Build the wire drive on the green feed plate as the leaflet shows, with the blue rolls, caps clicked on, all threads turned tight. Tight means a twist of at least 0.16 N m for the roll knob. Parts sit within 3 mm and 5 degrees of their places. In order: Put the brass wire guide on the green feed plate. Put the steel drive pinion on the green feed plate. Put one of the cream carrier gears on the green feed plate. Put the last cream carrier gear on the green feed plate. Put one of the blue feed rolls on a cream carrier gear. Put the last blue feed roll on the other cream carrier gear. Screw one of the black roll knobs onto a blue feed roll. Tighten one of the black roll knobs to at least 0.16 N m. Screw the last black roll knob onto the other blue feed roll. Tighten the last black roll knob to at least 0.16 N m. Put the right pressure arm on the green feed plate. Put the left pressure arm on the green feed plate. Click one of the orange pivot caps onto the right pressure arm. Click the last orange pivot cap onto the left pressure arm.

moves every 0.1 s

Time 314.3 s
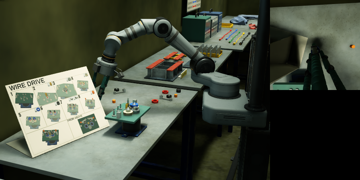C518 R458644689467594501469488594036e539559698

R517454479503494511500
R519457475503493508500
R522460472503493504500
R524464470502493501500
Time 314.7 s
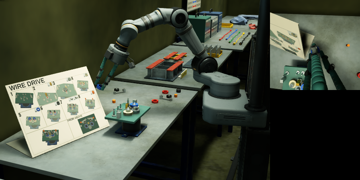C518 R467625679454589501463480591036e556548696

R525467467501493499500
R527471464500492496500
R528476461500492494500
R530482458499492493500
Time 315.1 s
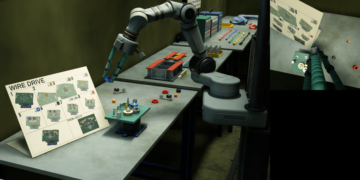C518 R478612664457590497452480585036e563543693

R532489457498492492500
R532500457498492492500
R531511457498492492500
R527525463499494492500
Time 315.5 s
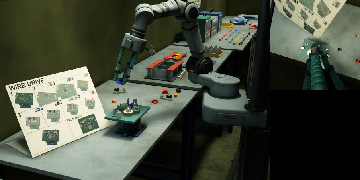C518 R492611646468594490441488580036e564542687

R521536471499495493500e493509488
R514541481499496494500
R508539491499498496500
R503532497499499498500
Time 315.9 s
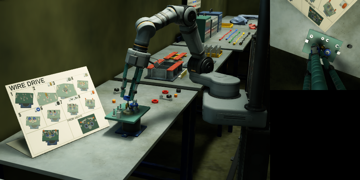C518 R499627637476596488436493576036e561545682

R501524500
R500514500
R500507500
hold
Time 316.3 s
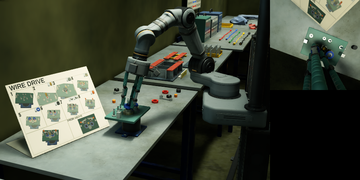C518 R499634636477596488435494576036e560547682

hold
hold
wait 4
R500501501
R501503502500500501500
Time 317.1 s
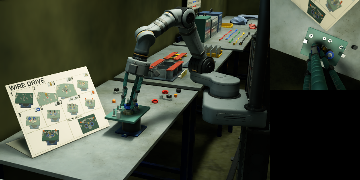C518 R499635636477596488435494576036e560547682

R502504502
R501504501
R500503500
R499502500
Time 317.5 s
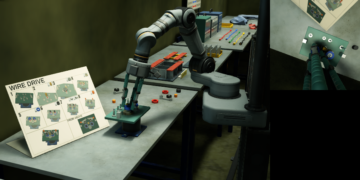C518 R499636637476596488435494576036e560547682

R498502500501500498500
R497502500502500495500
R497502499503500493500
R497502499503500492500
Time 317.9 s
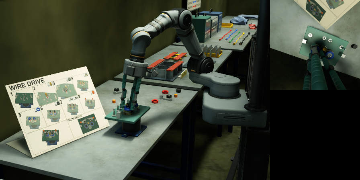C518 R499637637483598489435497576036e556548680

R497501499503501492500
R498502500503501493500
R499504500502500495500
R500504500
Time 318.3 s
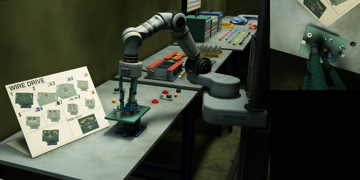C518 R498638637494600493435501576036e549551676

R500504500
R500504501
R500504500
hold
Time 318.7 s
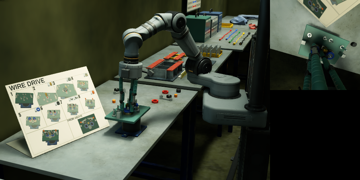C518 R498639637494600493435501576036e549551676

hold
R500502500500500500510
R500499500500500500508
R500491500
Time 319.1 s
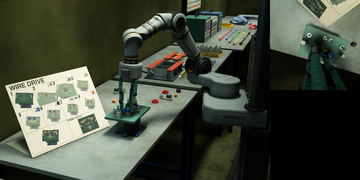C518 R498639637494600494435501576044e549551675

R501480502500500501506
R502475510500498506500
R502474520499496512500
R505481532500493514500
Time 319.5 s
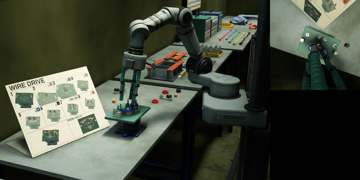C518 R499630641485599493433495574048e557546681

R506490542503491514500
R505498546505489513500
R505503547507487510500
R505508549509486506500
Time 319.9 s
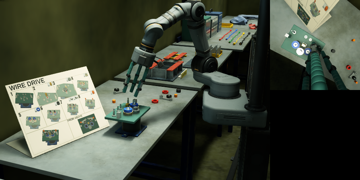C518 R501628662466594496423475559048e573541695

R505511550510486502500
R504515548510486498500
R503517546509486493500
R502520543507488489500
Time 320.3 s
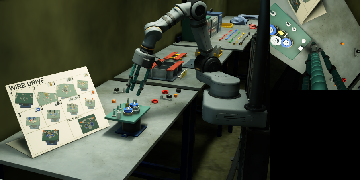C518 R503635683471596501412472538048e576540701

R501522539505489486500
R501524533503491484500
R501526527500492484500
R500527520499495486500e466519506
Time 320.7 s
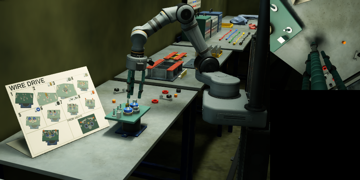C518 R503644695490600501404490526048e563545704

R500527514499497490500
R501524507500499495500
R500520502
R500513500
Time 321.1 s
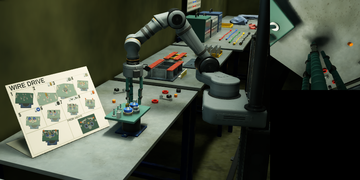C518 R503655699500600500403500524048e554551705

R500507500
hold
hold
R500500500
hold
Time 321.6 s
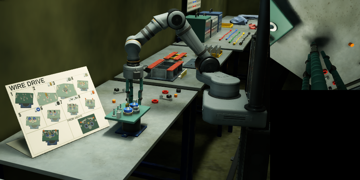C518 R503656699500600500403500524048e553552705

hold
R500506500500499500496
R500512500500499500492
R500515500
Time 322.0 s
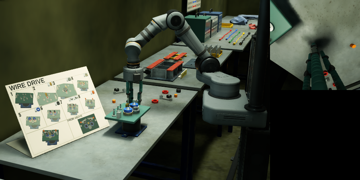C518 R503660699500600500403500523040e552553705

R500514500500500500494
R500511500
R500508500
hold
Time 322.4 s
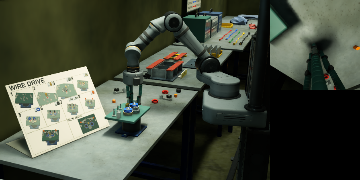C518 R503664699500600500403500523035e550555705

R500501500
hold
R500500500500500500487
hold
hold
